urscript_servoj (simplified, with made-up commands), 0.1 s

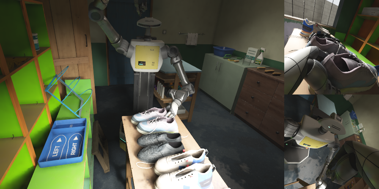R joints 131 60 -68 83 -23 103 107, 331 -84 893, 32 10 -94, -79 57 -21, 0, tips 17 39 132, 18 55 136, 7 47 78, -11 44 69. L joints 19 28 -30 108 36 -47 63, 647 79 237, 6 -78 -63, -100 -6 -2, 66, tips 11 -5 134, 27 -87 136, 8 -88 135, -11 -91 131. Torso joints 685. Base. Camera 1611 -123 869, -90 6 -43, 4 100 5
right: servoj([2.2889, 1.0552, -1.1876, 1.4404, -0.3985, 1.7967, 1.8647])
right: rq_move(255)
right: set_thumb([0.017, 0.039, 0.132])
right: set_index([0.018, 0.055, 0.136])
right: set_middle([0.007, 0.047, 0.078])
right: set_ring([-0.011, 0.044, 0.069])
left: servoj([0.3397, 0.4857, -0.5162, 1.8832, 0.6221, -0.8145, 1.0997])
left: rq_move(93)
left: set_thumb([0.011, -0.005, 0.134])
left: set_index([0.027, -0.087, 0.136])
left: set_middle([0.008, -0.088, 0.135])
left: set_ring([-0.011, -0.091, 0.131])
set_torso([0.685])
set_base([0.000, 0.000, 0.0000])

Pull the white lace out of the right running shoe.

right: servoj([2.2885, 1.0524, -1.1889, 1.4354, -0.3993, 1.7989, 1.8628])
right: set_thumb([0.023, 0.069, 0.117])
right: set_index([0.025, 0.021, 0.116])
right: set_middle([0.007, 0.047, 0.075])
right: set_ring([-0.011, 0.044, 0.067])
left: servoj([0.3325, 0.4796, -0.5170, 1.8707, 0.6139, -0.8123, 1.1008])
left: rq_move(129)
left: set_thumb([0.016, -0.058, 0.122])
left: set_index([0.023, -0.057, 0.129])
left: set_middle([0.006, -0.070, 0.131])
left: set_ring([-0.011, -0.085, 0.131])
set_base([0.000, 0.000, -0.0002])
